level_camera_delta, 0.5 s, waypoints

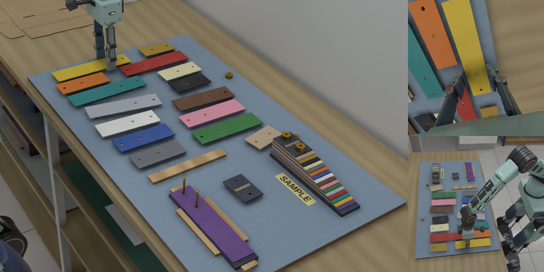R -220 855 1476, 0 100 0, -56 -1 83, 49. Base. Camera 894, 3 60 80, 100 -5 0

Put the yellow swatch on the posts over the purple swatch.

R503461495500500500496 B500500500
